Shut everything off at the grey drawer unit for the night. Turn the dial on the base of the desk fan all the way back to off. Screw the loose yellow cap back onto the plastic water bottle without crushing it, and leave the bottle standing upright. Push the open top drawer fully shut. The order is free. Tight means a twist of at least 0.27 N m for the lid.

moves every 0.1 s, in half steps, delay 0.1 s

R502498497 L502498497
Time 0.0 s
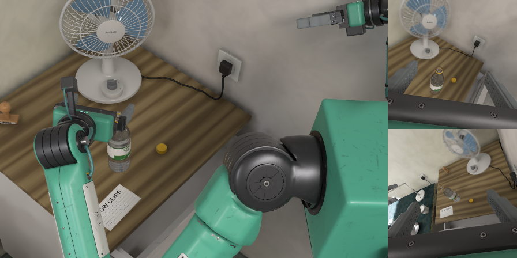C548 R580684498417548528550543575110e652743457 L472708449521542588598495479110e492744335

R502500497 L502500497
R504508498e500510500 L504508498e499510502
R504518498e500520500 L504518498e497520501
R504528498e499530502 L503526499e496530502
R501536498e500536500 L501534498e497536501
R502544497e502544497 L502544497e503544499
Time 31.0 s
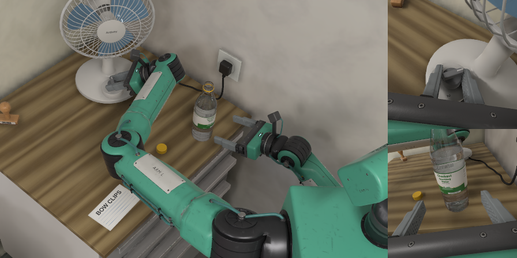C548 R549792510420524555556500583091e659823432 L461802556416552516520501598031e483763458

hold
hold
hold
hold
hold
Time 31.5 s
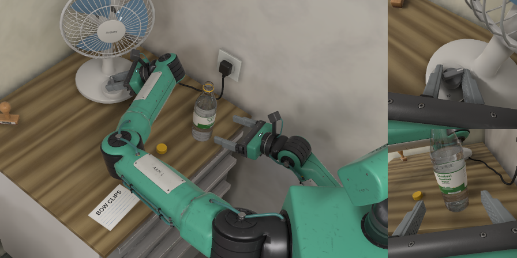C548 R549792510420524555556500583091e659823432 L461802556416552516520501598031e483763458

hold
hold
hold
hold
hold
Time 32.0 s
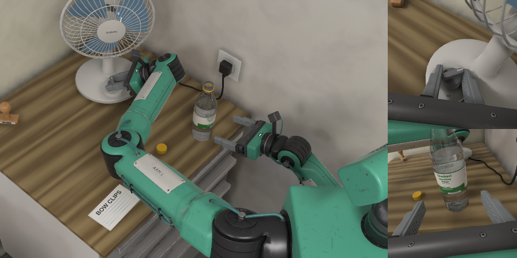C548 R549792510420524555556500583091e659823432 L461802556416552516520501598031e483763458

L501498498
hold
hold
L503498499
L503498499500500500500
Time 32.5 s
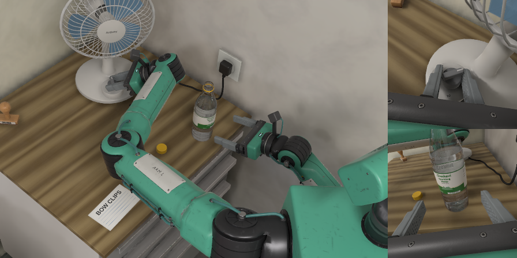C548 R549792511420524555556500583091e660823432 L461802556416552516520501598031e483763458

L501498498
hold
hold
hold
L501498498500500500525
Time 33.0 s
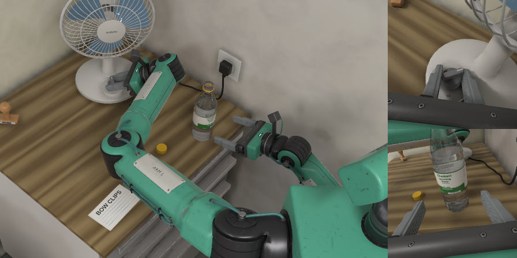C548 R549792511420524555556500583091e659823432 L461802556416552516520501598031e482763457

hold
hold
hold
L507496497
L518488497501498498500e505486508
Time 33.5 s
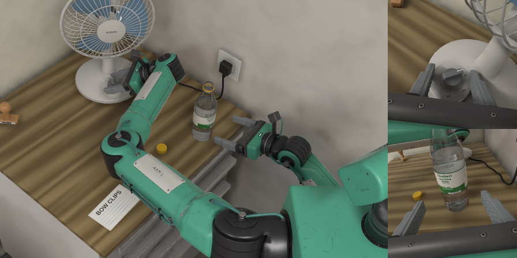C548 R549792510420524555556500583091e659823432 L460802556416552516520500598056e482763457

L536476492500498496500e501472510
L554462475502496489500e488454504
L563460450502494478500e469442490
L557464422503490466500e452442472
L546476401502486456500e440452452
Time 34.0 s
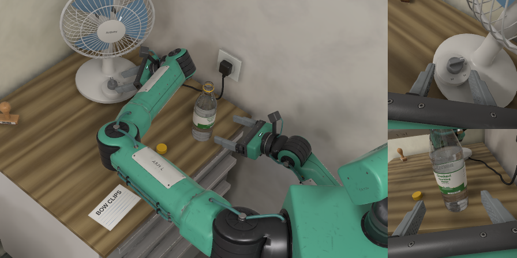C548 R549792511420524555556500583091e659823432 L469797553419557516518498598056e479753457

L542484394502484449500e437470439
L544494393501482446500e441492432
L554508397499480445500
L566526404498480444500
L574540417498478444500
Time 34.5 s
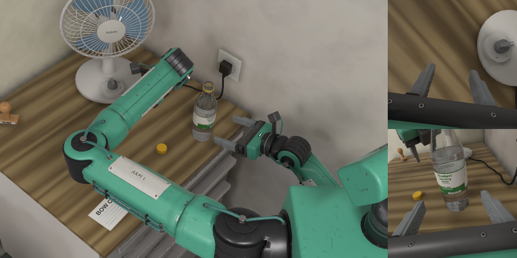C548 R549792510420524555556500583091e659823432 L483793525452588508500491600056e463747441

L577550428496478447500
L572550439496482455500
L560544450496486462500
L544530464496490473500
L527516479498492485500
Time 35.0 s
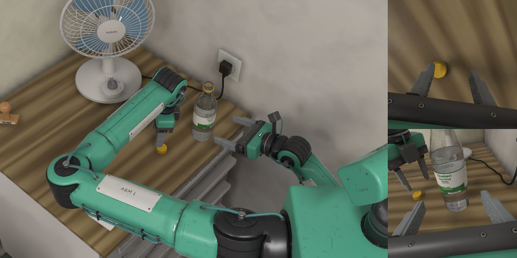C548 R549792511420524555556500583091e660823432 L502805507493600501481498598056e456753428

L515504491500496493500
hold
hold
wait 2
L501500498
hold
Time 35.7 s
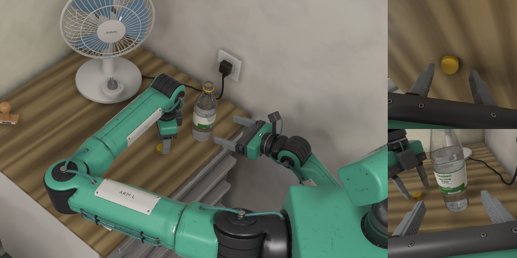C548 R549792511420524555556500583091e659823432 L505808505500600500477500597056e456754426

hold
L501498498
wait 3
L503502495
L503504492
L503506492
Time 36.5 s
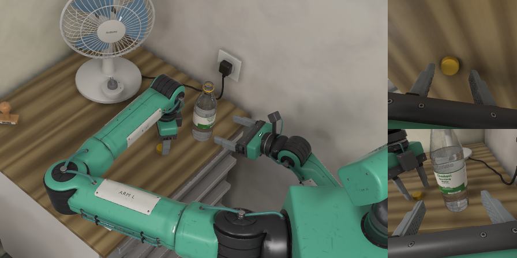C548 R549792511420524555556500583091e659823432 L505808505500600500477500597056e456754426

L503506492
L502508494
L502508497
L501508498
L503508499
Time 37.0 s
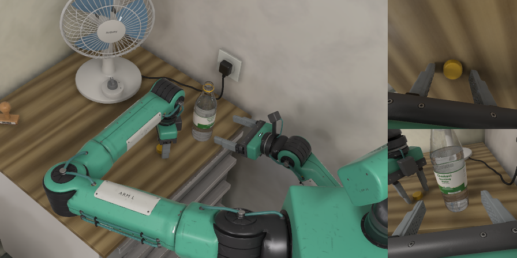C548 R549792511420524555556500583091e659823432 L505811504500600500477500597056e455755425

L503508499
L501510498
L501498498
hold
hold
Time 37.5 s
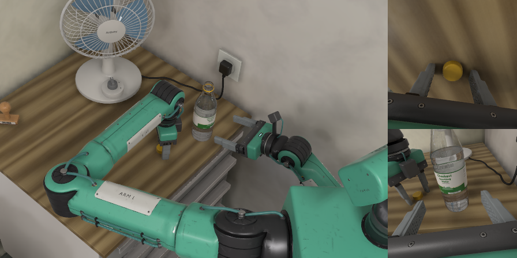C548 R549792510420524555556500583091e659823432 L505812504500600500477500597056e456755425

hold
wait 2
L501496498
L501494498500500500460
L502494497500500500460
L502496497500500500460
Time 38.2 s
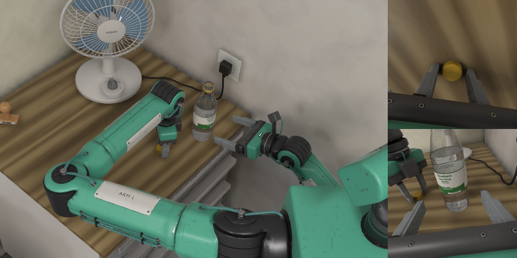C548 R549792511420524555556500583091e659823432 L505812504500600500477500597033e455755425

L501496498500500500490
L501498498500500500490
L503498499500500500490
hold
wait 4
L504482498
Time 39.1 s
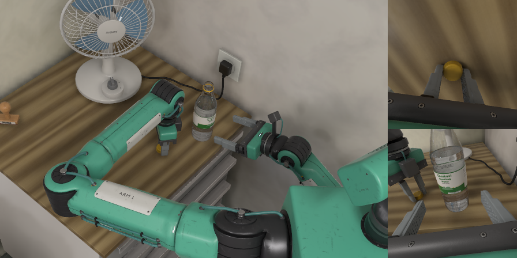C548 R549792511420524555556500583091e659823432 L505812504500600500477501597030e456755425

L504462498
L506432502
L508408503500498500500
L510394504
R500498500500500500496 L511390502500498500500
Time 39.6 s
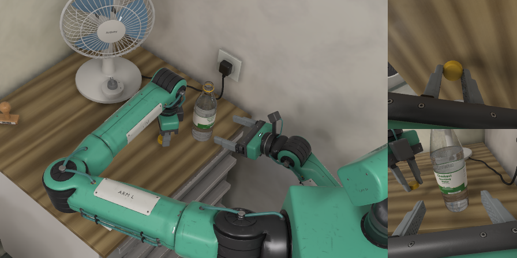C548 R549792511420524555556500583091e659823432 L506802504500600500477500597030e455752427

R490500508 L511386502500498500500
R478502517500500500496 L510388504499498502500e511464531
R457506530 L510388504e507442526
R441508541502500501496 L513392506502498501500e507424523
R437510543e468484520 L529400514502496501500e519422533
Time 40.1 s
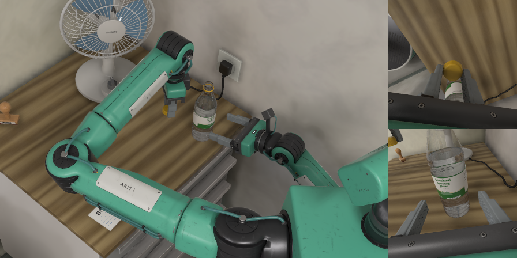C548 R544793515420524555556500583083e655821435 L508770506500600500476501597030e457742433

R445510538500500500496e451470528 L550416525e531424548
R460504529e460472522 L574450540500498500500e543428556
R475498517500500500496e473480516 L588484549500498500500e551438561
R488498507e487490509 L587506546e554464560
R497496501500500500496e493494503 L577512539503498499500e548486554
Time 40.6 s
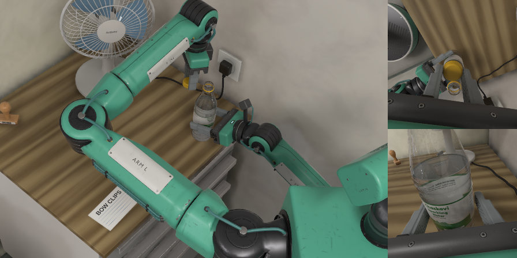C548 R530796524420524555556500583071e644815441 L523753514500600500473500596030e466722445

Re499498502 L554512527
R500498496500500500496 L534508517
L517502506500500500500
R502498497500500500496
hold
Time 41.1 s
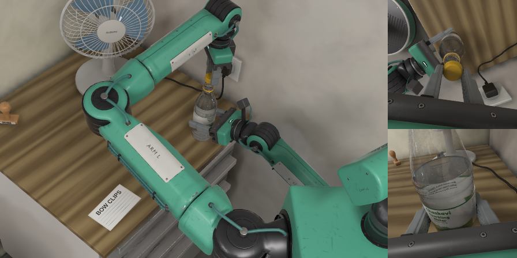C548 R530795524420524555556500583063e643814441 L535755521500600500472500596030e474720454

R504498498500500500496
hold
R504498498500500500496
hold
R503498499500502500506 L502496497
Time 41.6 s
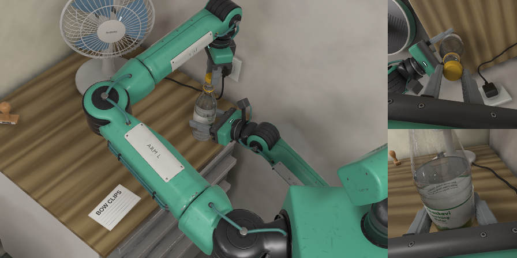C548 R530795524420524555556500583059e644814441 L535755522500600500472500596030e474720454

hold
hold
hold
L502500497
R502498497500500500506 L499502494
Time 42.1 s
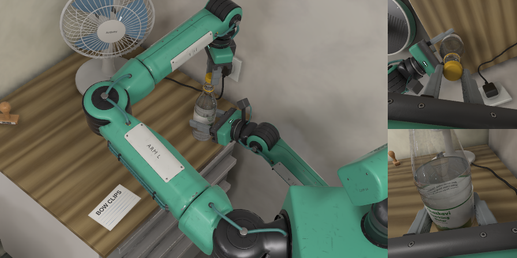C548 R530795524420524555557500582059e643814441 L535755521500600500472500596030e474720454

L497506493
L498506496
L499508497
L502508497
L504508498
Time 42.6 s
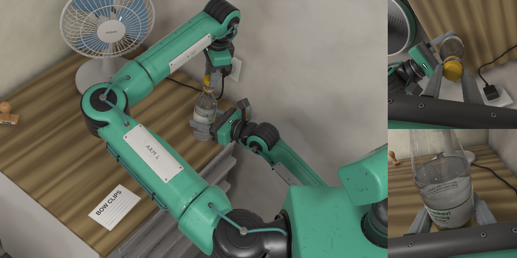C548 R530795524420524555557500582058e643814441 L535757521500600500472500596030e473721454

L506508499
L506508499
L506508499
L506508499
L506508499
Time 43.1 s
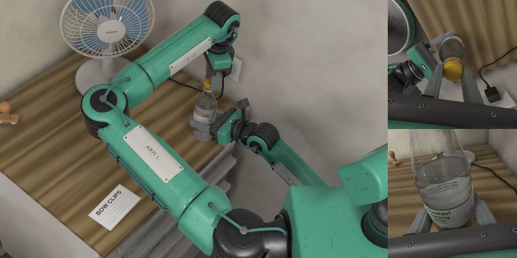C548 R530795524420524555557500582058e643814441 L535760521500600500472500596030e473722454

R501498498 L504506500
L501498498
R501498498
hold
hold
